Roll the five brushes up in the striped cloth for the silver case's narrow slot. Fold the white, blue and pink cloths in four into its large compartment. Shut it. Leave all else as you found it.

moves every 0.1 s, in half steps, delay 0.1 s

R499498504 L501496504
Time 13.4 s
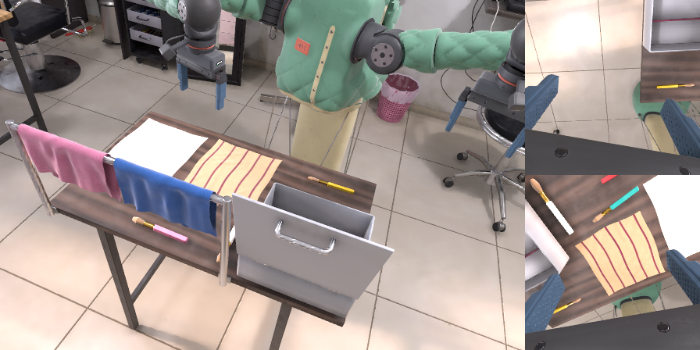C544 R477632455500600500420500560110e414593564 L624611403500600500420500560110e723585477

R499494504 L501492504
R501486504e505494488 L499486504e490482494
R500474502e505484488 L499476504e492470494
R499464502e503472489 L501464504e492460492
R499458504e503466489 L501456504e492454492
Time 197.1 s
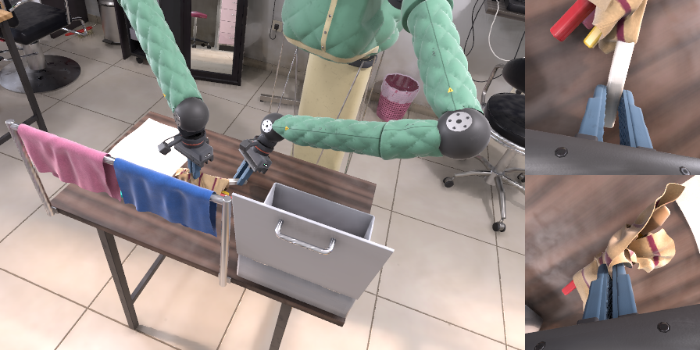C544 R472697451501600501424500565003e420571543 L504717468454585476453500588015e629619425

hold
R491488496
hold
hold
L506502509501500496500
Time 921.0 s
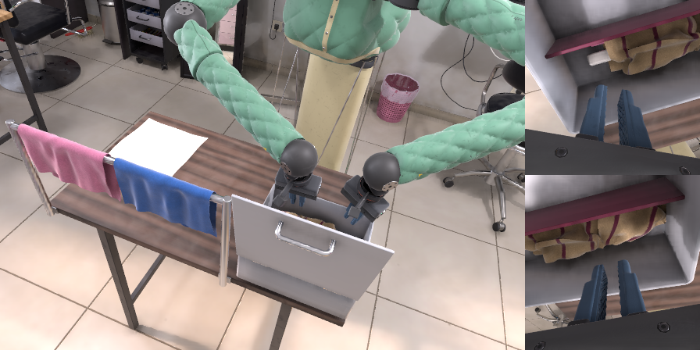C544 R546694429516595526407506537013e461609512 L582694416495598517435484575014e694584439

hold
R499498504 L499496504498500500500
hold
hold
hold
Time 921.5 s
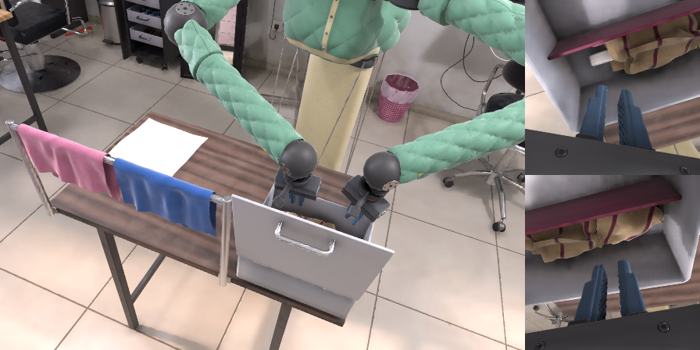C544 R545694429516595527407505537013e461609512 L582694416495599516436484576014e694584439

hold
L500498502500506500516
L500498500498514500500
L500500500496522501500
L500500500494526501500
L502502500493530504500e485498491
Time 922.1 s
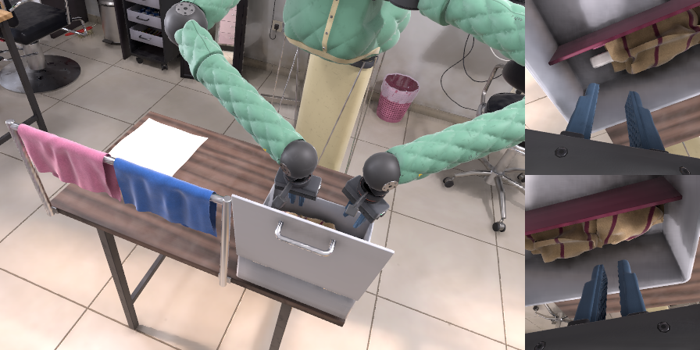C544 R546694429516595527407505537013e461609512 L582694416496599516442485580030e694584439

L502504500493534504500
L501506498492536502500
L502508500492536502500
L501508498492536502500
L502508500494536501500
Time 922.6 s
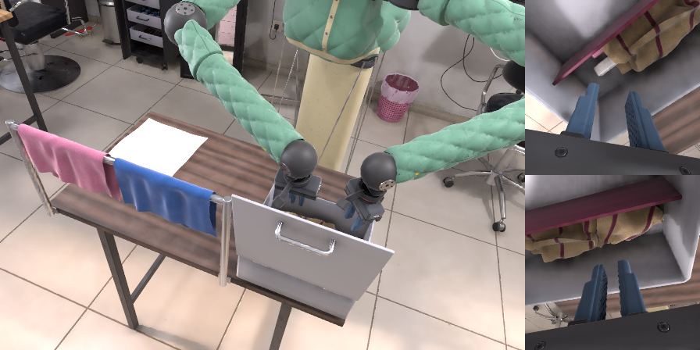C544 R545694429516595527407505537013e461609512 L582696415497599510471489595030e693584438

L502508500494534501500
L502510500494534501500
L502512500494536500500
L500516500494536500500e478500487
L500516500494534500500
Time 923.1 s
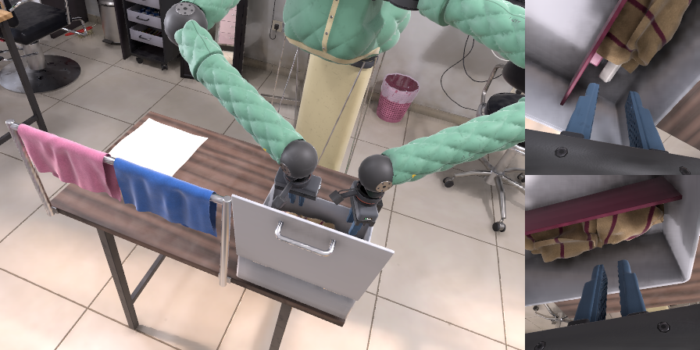C544 R546694429516595527407505537013e461609512 L583700414499600506504494600030e692585438

L500514500494530500500
L502514501494526500500
L500512502496522501500
L500508502496516501500
L500504502498512500500
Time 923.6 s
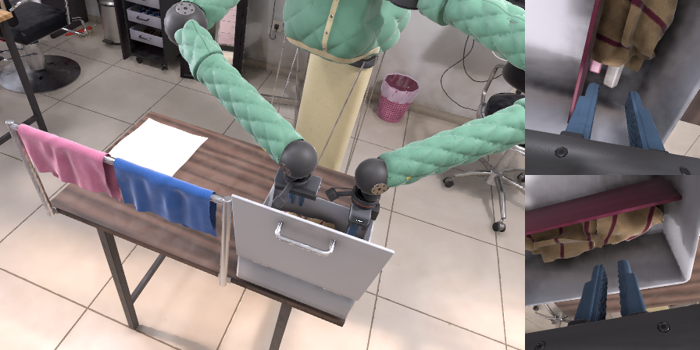C544 R545694429516595527407505537013e461609512 L583704413500600501530499595030e690586437

hold
hold
hold
L500504502501500498497
L502514501503500497496
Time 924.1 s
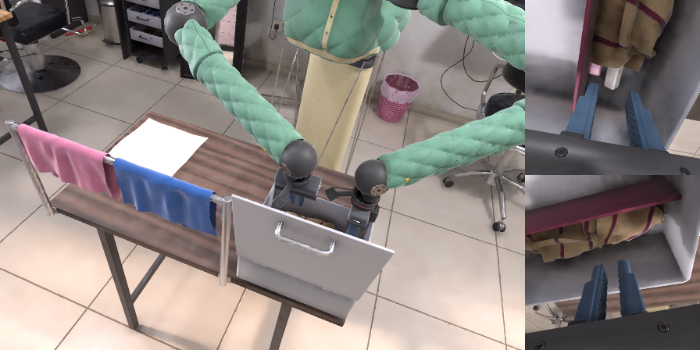C544 R545694429516595527407505537013e461609512 L583706413500600500535500594030e690586437

L502522501506500499500
L503524503508500498497
L503526503505500497500
L501524504
L500520502502500500500
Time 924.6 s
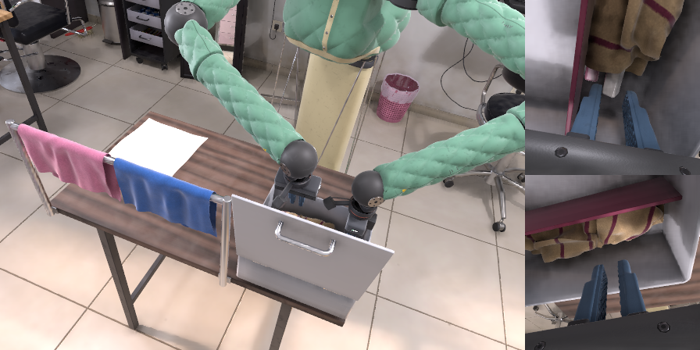C544 R546694429516595527407505537013e461609512 L584712413502600505535494593024e687588435

L500514502e479504489
hold
hold
hold
hold
L499496504500500500497
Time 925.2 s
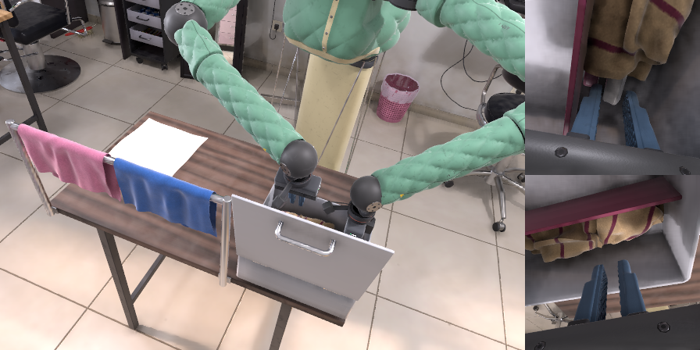C544 R546694429516595527407505537013e461609512 L584715413502600506535493593024e685589434

L499498504500500500496
hold
L500496502500500500497
hold
L500496502500500498497
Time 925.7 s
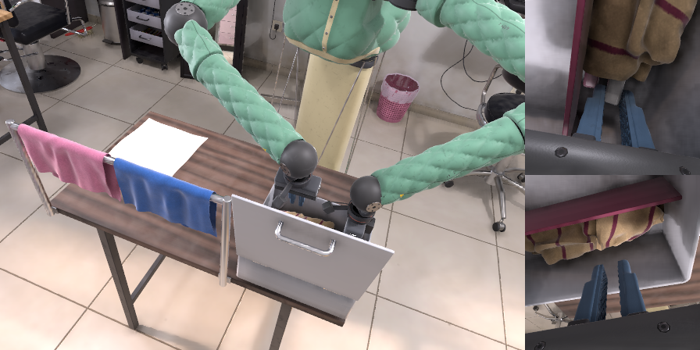C544 R545694429516595527407505537013e461609512 L584715413502600507535493593017e685589434

hold
hold
hold
hold
hold
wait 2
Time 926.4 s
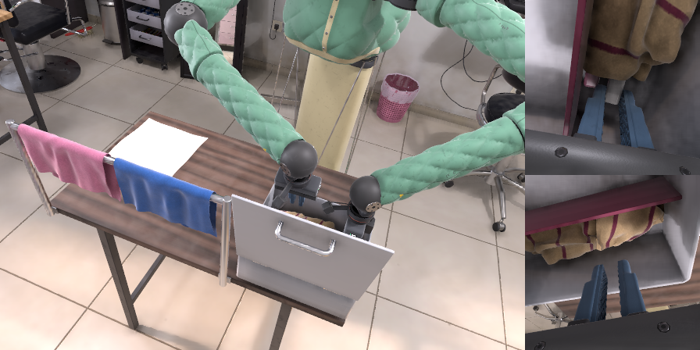C544 R546694429516595527407505537013e461609512 L584715413503600506535493593016e684589434

hold
hold
hold
L499490502497500503500
L499484502493500504500
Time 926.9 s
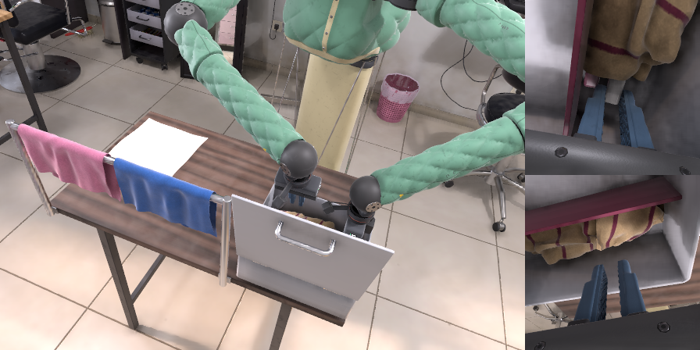C544 R546694429516595527407505537013e461609512 L584715413503600506535493593016e684589434

L500480500488500503500
L500482498486500503500
L497486497485498506500
L497492497485498506500
L497496495485498506500
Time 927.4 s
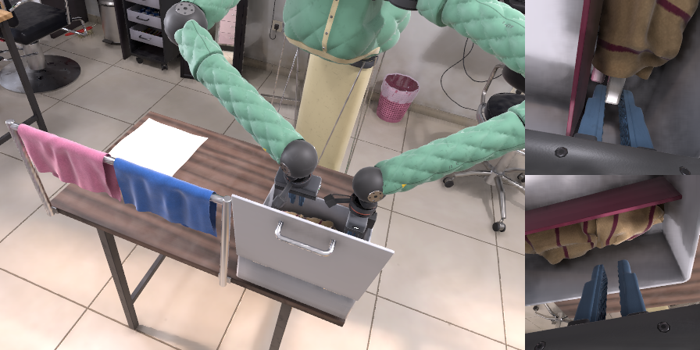C544 R545694429516595527407505537013e461609512 L583712412498600495535505594016e688588436

L494496493485496506500
L489496497489496505500
L484496504493498504500
L480496509
L480498509
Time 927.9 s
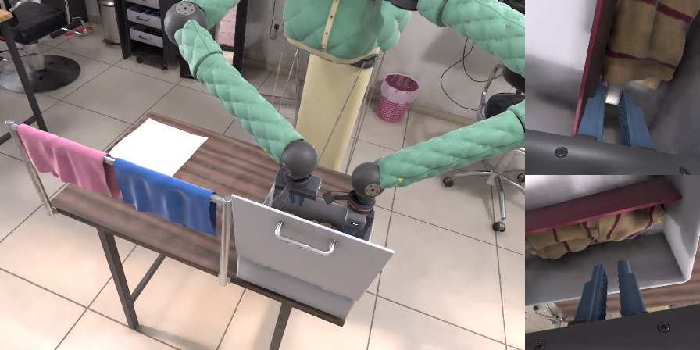C544 R546694429516595527407505537013e461609512 L581712410494599485532516593016e689589436

L485498508
hold
hold
L501496504
hold
hold
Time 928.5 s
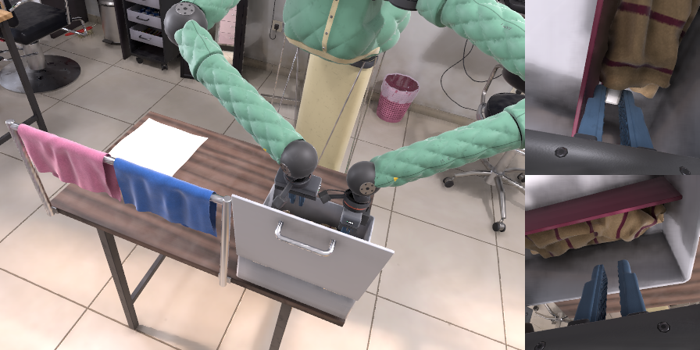C544 R546694429516595527407505537013e461609512 L578712411494599485532516593016e687589435

hold
hold
hold
hold
hold
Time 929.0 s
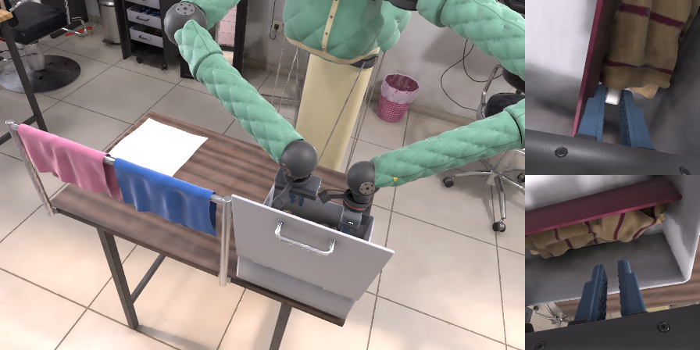C544 R545694429516595527407505537013e461609512 L578712411494599485532516593016e687589435

hold
hold
hold
hold
hold
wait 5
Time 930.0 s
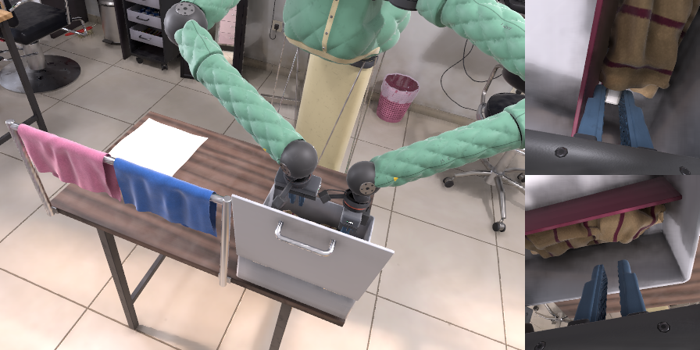C544 R546694429516595527407505537013e461609512 L578712411494599485532516593016e687589435

hold
hold
hold
hold
hold
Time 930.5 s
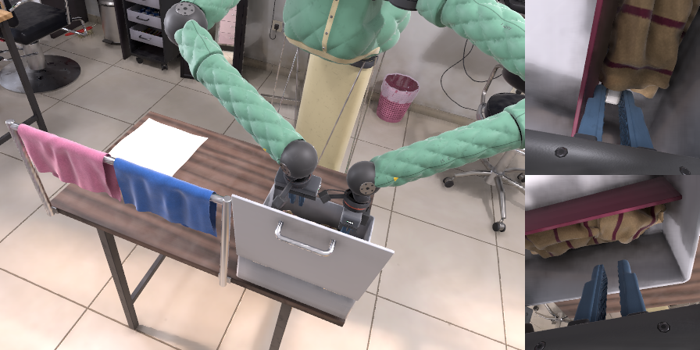C544 R546694429516595527407505537013e461609512 L578712411494599485532516593016e687589435

hold
hold
hold
hold
hold
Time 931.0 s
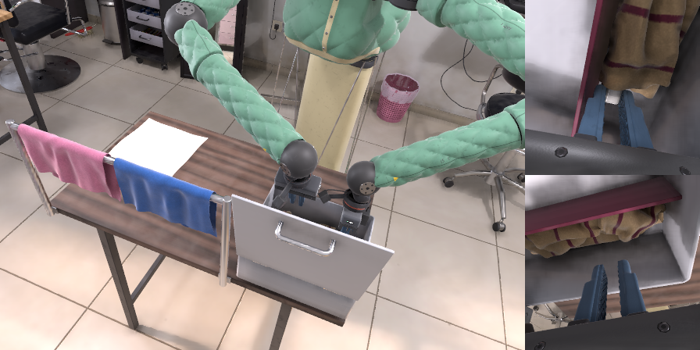C544 R545694429516595527407505537013e461609512 L578712411494599485532516593016e687589435

hold
hold
hold
hold
hold
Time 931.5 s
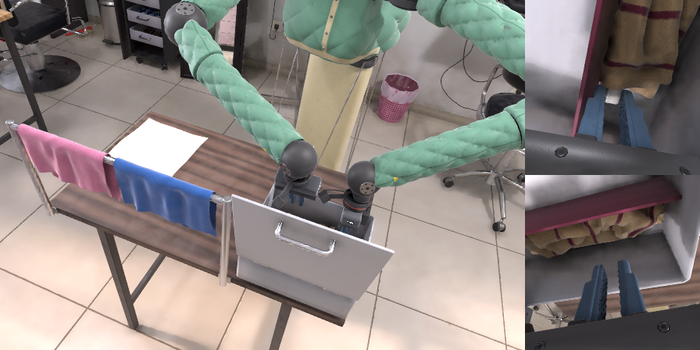C544 R546694429516595527407505537013e461609512 L578712411494599485532516593016e687589435

R514514498498502499516
R527530493495502497500
R533538494493502498500
R527532493493502498500
R516520498496500499500
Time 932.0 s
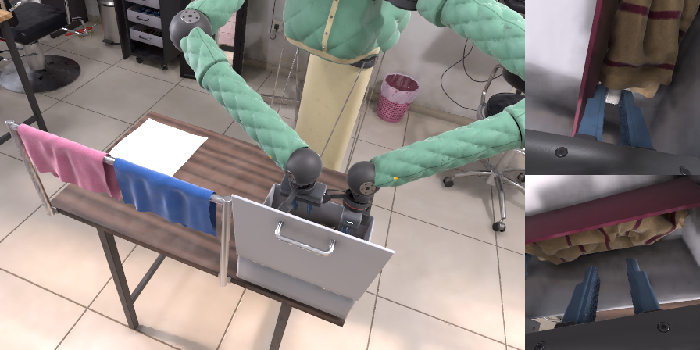C544 R550699428517595524408507538029e465613511 L578712411494599485532516593016e687589435

hold
hold
hold
hold
hold
hold
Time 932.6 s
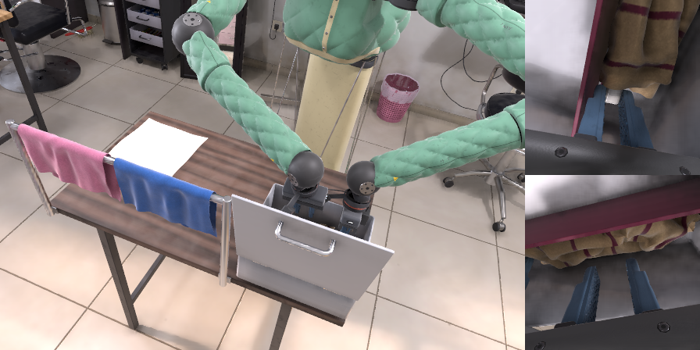C544 R552702427518596523408508538029e466615511 L578712411494599485532516593016e687589435

hold
hold
hold
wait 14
R498498509497500503497
R496502516493500504496
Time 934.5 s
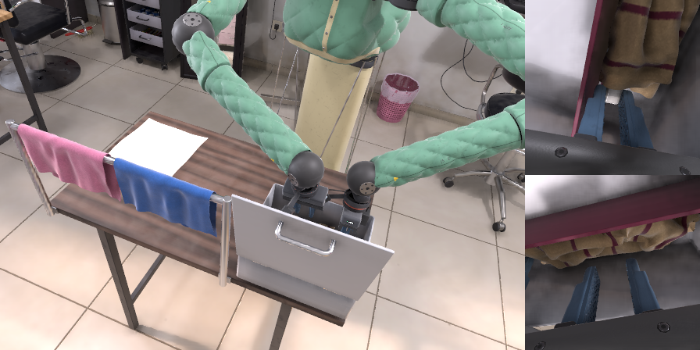C544 R552702427518596522408508538029e466615511 L578712411494599485532516593016e687589435

R495506520489500507500
R495514522488500509497e498496500
R497522521488498509500e505498497
R498530517490498509497
R499536513491500506500
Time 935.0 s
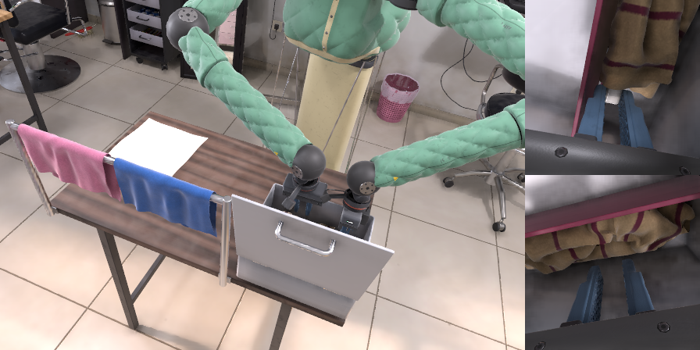C544 R551707432511599513407505536019e462613512 L578712411494599485532516593016e687589435

R500538506495500505500
R499530504
R501520504
R499508502
hold
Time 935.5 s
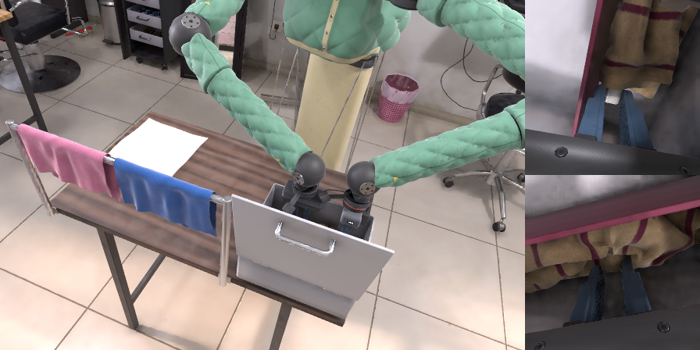C544 R551715433507599510407503536019e464617513 L578712411494599485532516593016e687589435

hold
hold
hold
R499500502
R499502502
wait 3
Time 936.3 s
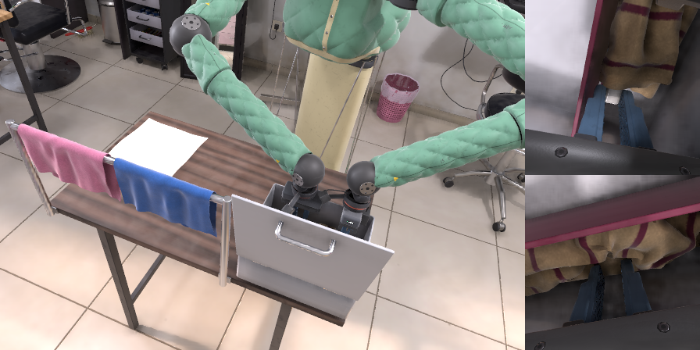C544 R551716433507599510407503536019e464617513 L578712411494599485532516593016e687589435

hold
hold
R501498504
R501500504
R500502502
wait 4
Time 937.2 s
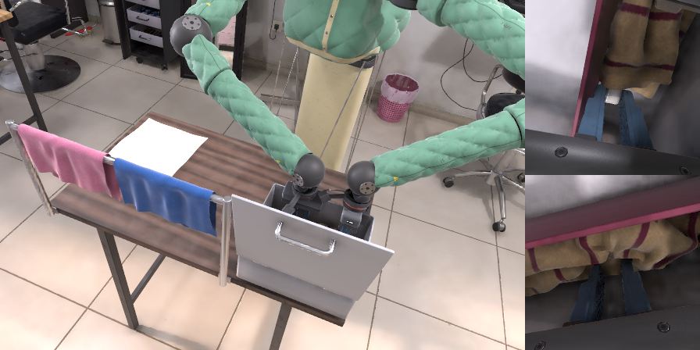C544 R551716433507599510407503536019e464618513 L578712411494599485532516593016e687589435

R498500500
R498498499
R497498497
R497498495
R494498493
R494498493
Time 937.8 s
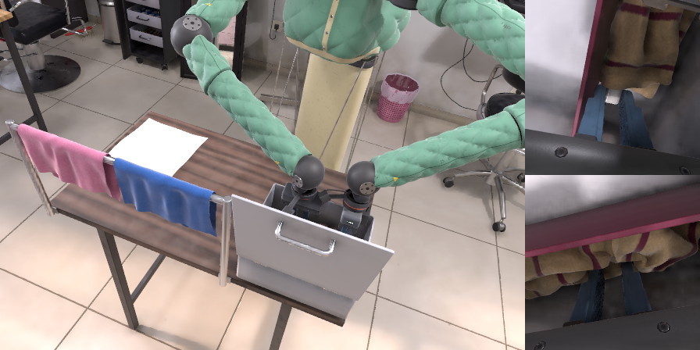C544 R551716431507599510407503536019e465618513 L578712411494599485532516593016e687589435

R496496493e518506491
R499496494e518504491
R497498495e517506494
R497498497
hold
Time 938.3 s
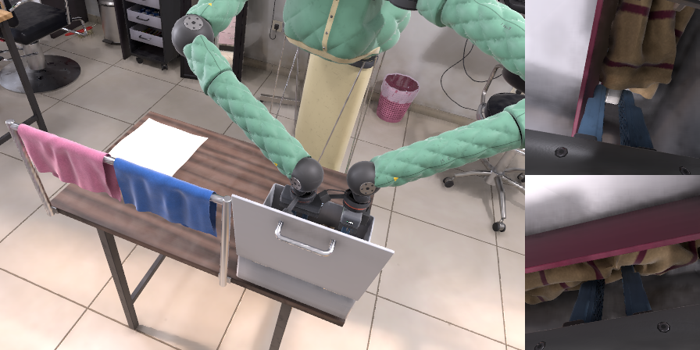C544 R550716429507599510407503536019e466617512 L578712411494599485532516593016e687589435

hold
hold
hold
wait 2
R501488504498500500510
R501478506
